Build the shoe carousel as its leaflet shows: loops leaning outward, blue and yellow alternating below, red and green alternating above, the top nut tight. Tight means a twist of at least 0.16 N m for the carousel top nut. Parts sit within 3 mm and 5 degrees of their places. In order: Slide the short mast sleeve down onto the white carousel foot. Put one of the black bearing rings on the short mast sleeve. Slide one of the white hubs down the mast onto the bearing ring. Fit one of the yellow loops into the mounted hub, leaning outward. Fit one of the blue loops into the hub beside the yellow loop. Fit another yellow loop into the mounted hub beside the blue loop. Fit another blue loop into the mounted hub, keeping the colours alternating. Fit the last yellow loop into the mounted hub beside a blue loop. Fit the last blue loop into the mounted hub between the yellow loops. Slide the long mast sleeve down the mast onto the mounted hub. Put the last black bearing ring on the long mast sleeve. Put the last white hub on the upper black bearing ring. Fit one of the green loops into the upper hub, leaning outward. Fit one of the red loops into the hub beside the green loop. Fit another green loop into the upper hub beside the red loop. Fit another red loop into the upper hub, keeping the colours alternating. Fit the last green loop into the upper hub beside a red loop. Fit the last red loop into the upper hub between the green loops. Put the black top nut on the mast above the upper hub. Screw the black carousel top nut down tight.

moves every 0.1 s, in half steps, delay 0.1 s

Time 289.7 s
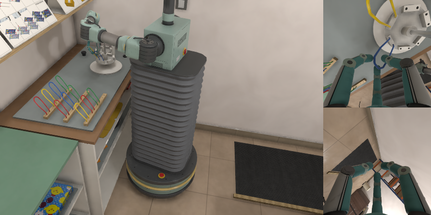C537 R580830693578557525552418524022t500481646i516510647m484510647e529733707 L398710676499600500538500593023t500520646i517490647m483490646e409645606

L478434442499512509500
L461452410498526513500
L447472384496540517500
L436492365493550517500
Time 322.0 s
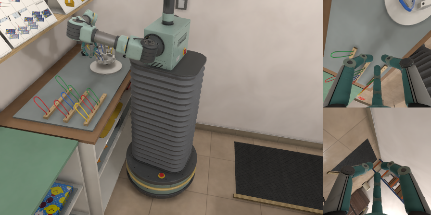C537 R580830693578557525552418524022t500481646i516510647m484510647e529733707 L396701638490599497568509573023t500520646i517490647m483490646e401633571

L498510324487554501500
L497508326487554498500
L497506326486552496500
L497504326486550493500
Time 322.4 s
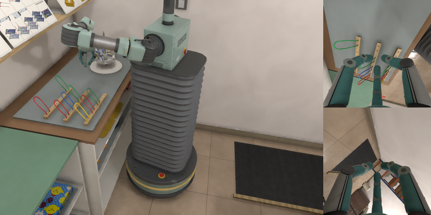C537 R580830693578557525552418524022t500481646i516510647m484510647e529733707 L395703615489599494584513552023t500520646i517490647m483490646e402631552

L497502326484550492500
L497502326487550491500
L499504327488550490500
L499510327494550487500
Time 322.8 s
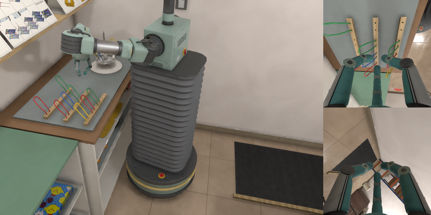C537 R580830693578557525552418524022t500481646i516510647m484510647e529733707 L394704588490599490595512527023t500520646i517490647m483490646e409630529

L500516328500552486500
L502522329507552486500
L504528337513550484500
L504532359515544488500e603576390
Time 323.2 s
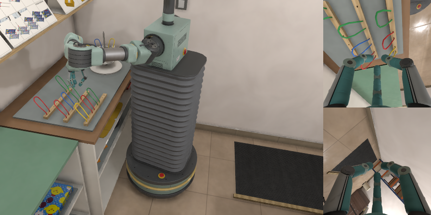C537 R580830693578557525552418524022t500481646i516510647m484510647e529733707 L394707559496600494600504498023t500520646i517490647m483490646e427637500

L504534388514536490500
L504542428509524494500
L504544462
L503536485
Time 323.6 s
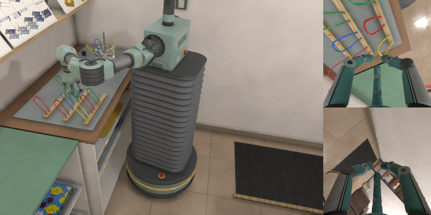C537 R580830693578557525552418524022t500481646i516510647m484510647e528733708 L394713544500600501598500482023t500520646i517490647m483490646e438646490

hold
L503508499499502502500
hold
hold
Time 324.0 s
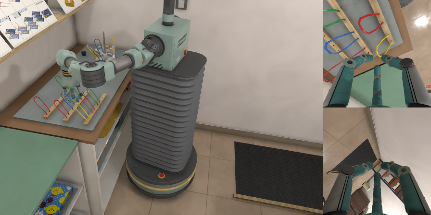C537 R580830693578557525552418524022t500481646i516510647m484510647e528733708 L394716544500600500598500481023t500520646i517490647m483490646e438647490

hold
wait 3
L504496505
hold
hold
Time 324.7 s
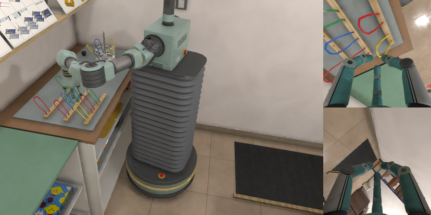C537 R580830693578557525552418524022t500481646i516510647m484510647e528733708 L394716544500600500598500481023t500520646i517490647m483490646e438647490

hold
hold
L503514502
L503532502
L503544502
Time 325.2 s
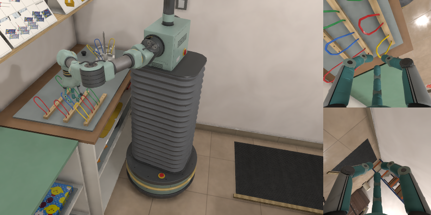C537 R580830693578557525552418524022t500481646i516510647m484510647e528733708 L394717544500600500598500481023t500520646i517490647m483490646e438647490

L503546502
L503532502
L504518501500498500500
hold
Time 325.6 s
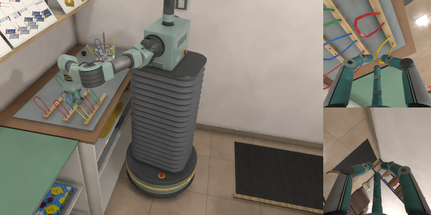C537 R580830693578557525552418524022t500481646i516510647m484510647e528733708 L394724545500600500598500481023t500520646i517490647m483490646e436648491

hold
L502498501500500500500
hold
Lt500496500i497502500m503502500
L502498501t500495500i496502500m504502500
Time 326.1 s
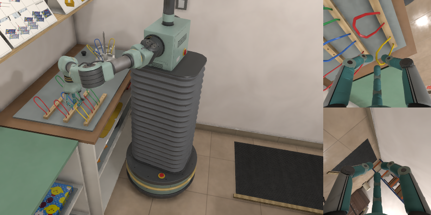C537 R580830693578557525552418524022t500481646i516510647m484510647e528733708 L394725545500600500598500481023t500520646i517490647m483490646e436648491

Lt500495500i496502500m504502500
L502500501t500495500i496502500m504502500
Lt500495500i496503500m504502500
L503500499t500495500i496503500m504502500
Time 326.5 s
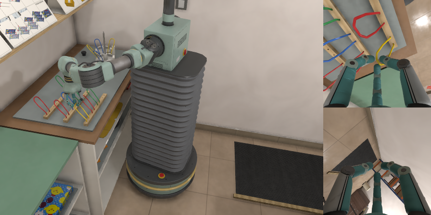C537 R580830693578557525552418524022t500481646i516510647m484510647e528733708 L394725545500600500598500481013t500514647i513493647m487492647e436648491

L503500499t500497500i495503500m504502500
L503500499t500501500i499500500m505503500
Lt500497499i497502499m502502499
L507482500t500494497i494504496m505503496
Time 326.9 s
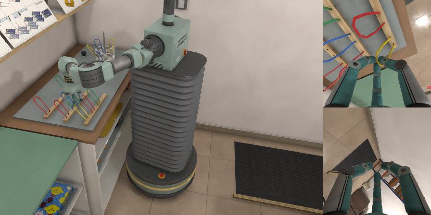C537 R580830693578557525552418524022t500481646i516510647m484510647e528733708 L394726545500600500598500481005t500512647i509495647m492495647e436648491

L514460500t500493497i493504496m505503496
L537436498t500494497i494504496m505503497
L560420499497496498500i495503497
L577400517487484494500
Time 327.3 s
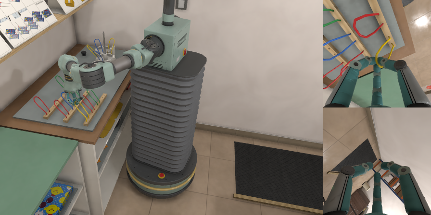C537 R580830693578557525552418524022t500481646i516510647m484510647e528733708 L397720544500600500598500481000t500508646i506496645m493496645e440649489

L578386541479466489500t500502501i498501501m502501501
L566388582478442490500
L551402615483420493500i497502501
L537422644490402501500t500498499i498501498m502501499
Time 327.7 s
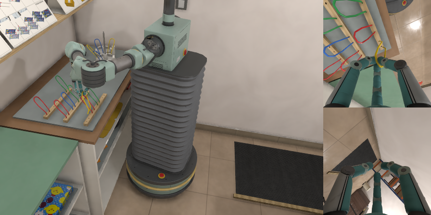C537 R580830693578557525552418524022t500481646i516510647m484510647e528733708 L408704551505600492600495500001t500510647i507496647m493496647e433641494

L527438659497392505500t500494497i493504495m506503496
L522448667503386507500t500493497i492504495m508504495
L519452672506384506500
L518454674506386506500
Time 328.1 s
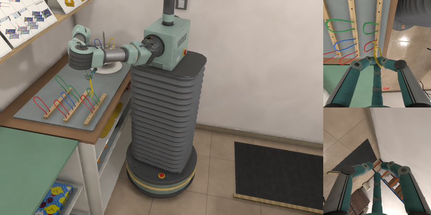C537 R580830693578557525552418524022t500481646i516510647m484510647e528733708 L411695571507599491588498547000t500508646i506497646m494497646e422634507

L518454674506390506500
L516452676504394505500
L518452674502398504500
L519452675501402503500
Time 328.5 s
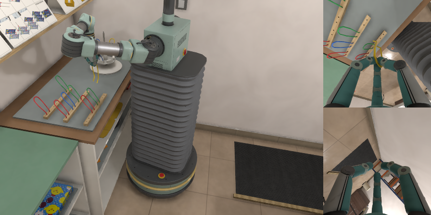C537 R580830693578557525552418524022t500481646i516510647m484510647e528733708 L414688601506600498542500591000t500508646i506497646m494497646e407629535

L519452672498408503500
L519454672498412503500
L519456672498416503500
L518464674498422503500
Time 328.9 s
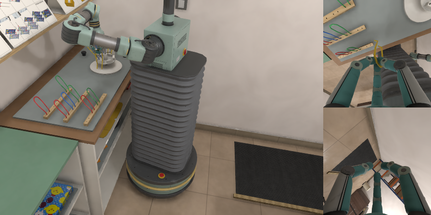C537 R580830693578557525552418524022t500481646i516510647m484510647e528733708 L416681624505600499500501600000t500508646i506497646m494497646e404626555

L518478674497428505500
L515500675498436506500
L514520672498446506500
L513544666501458506500
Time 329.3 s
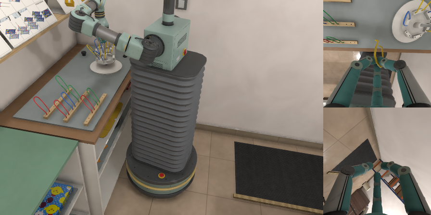C537 R580830693578557525552418524022t500481646i516510647m484510647e528733708 L418678655503600498457503590000t500508646i506497646m494497646e407624589

L510560660501468506500
L507568646504474505500
L502568628504480505500
L496564598504486505500
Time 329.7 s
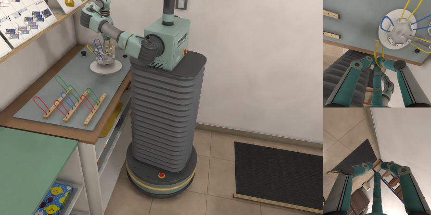C537 R580830693578557525552418524022t500481646i516510647m484510647e529733708 L420685677502600498443502582000t500508646i506497646m494497646e413628607

L488560569
L488552537
L489546517
L495530504
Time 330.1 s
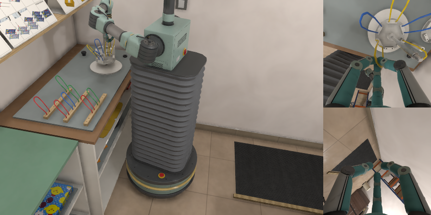C537 R580830693578557525552418524022t500481646i516510647m484510647e528733708 L419696691500600499438501578000t500508646i506497646m494497646e420637620

hold
hold
hold
hold
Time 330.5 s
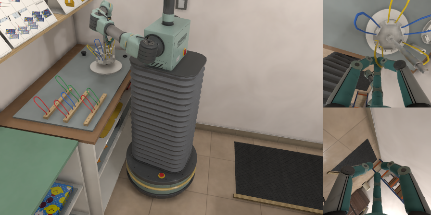C537 R580830693578557525552418524022t500481646i516510647m484510647e528733708 L418699691500600500438500578000t500508646i506497646m494497646e420638621

hold
hold
L499498494
L500498493
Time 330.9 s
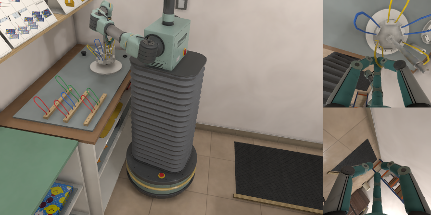C537 R580830693578557525552418524022t500481646i516510647m484510647e528733708 L418699691500600500438500578000t500508646i506497646m494497646e420638621

L500498493
hold
hold
hold
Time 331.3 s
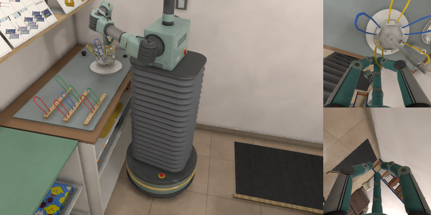C537 R580830693578557525552418524022t500481646i516510647m484510647e528733708 L418699691500600500438500578000t500508646i506497646m494497646e419638620

hold
hold
hold
hold
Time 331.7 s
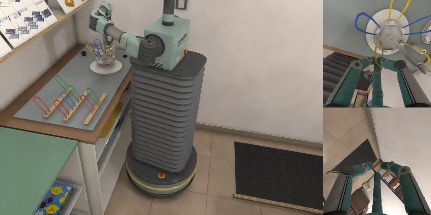C537 R580830693578557525552418524022t500481646i516510647m484510647e528733708 L418699691500600500438500578000t500508646i506497646m494497646e419638620

hold
L502500497501500498500
L505502496502500497500
L507506497504502493500
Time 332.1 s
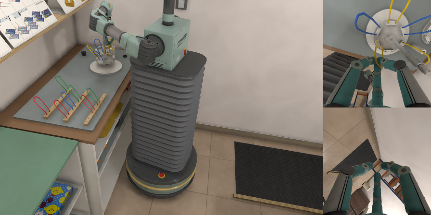C537 R580830693578557525552418524022t500481646i516510647m484510647e528733708 L418699691500600500438500578000t500508646i506497646m494497646e419638620

L508506498507502493500
L508506498
L508506498506502494500
L508508498
